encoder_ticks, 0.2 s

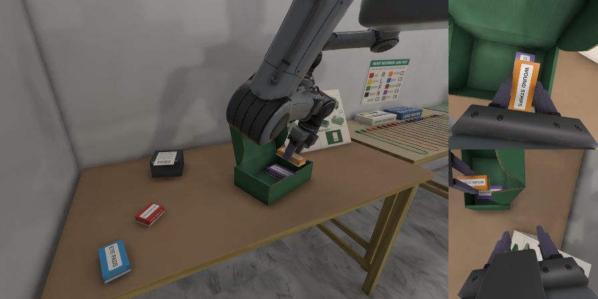R joints 28 61 -48 123 -65 -22 38, 374 -202 245, 18 37 -91, 98 0 19, 56. L joints 21 23 -86 110 -21 -83 -80, 249 -16 115, 35 -5 -93, -14 -99 0, 44. Torso joints 619. Base. Camera -57 675 461, 62 -67 -41, -73 -68 -1
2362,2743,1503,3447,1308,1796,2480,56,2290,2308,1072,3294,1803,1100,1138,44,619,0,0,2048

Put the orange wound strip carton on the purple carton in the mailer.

2362,2743,1504,3447,1308,1796,2480,56,2280,2305,1096,3282,1793,1112,1124,38,619,0,0,2048
